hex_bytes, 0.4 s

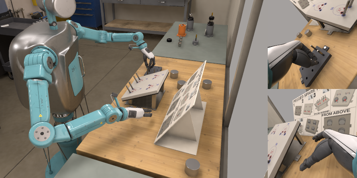R 8 703 903, 15 53 83, 97 6 -21, 96, tips 15 -12 123, 21 106 124, 4 106 125. L 88 700 1396, 0 100 0, -80 0 60, 0, tips 16 -38 125, 21 -51 126, 4 -54 126. Base. Camera 1620, -1 53 85, 100 3 0

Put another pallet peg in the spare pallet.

8008008008008008000008008008008008008008008008007FF8007CD800800800FFF7FF7C37F28018357F780B8337F0800800800
